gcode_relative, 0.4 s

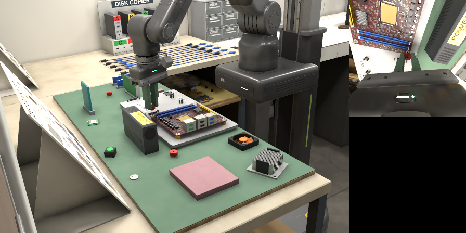R 545 75 79, 0 0 -100, 95 31 0, 17. Base. Camera 966 997 483, -43 -80 -41, -87 50 -6

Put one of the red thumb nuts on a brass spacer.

G91 G1 X0.5 Y-1.0 Z-8.1 A0.0 B0.0 C0.0 S0.4
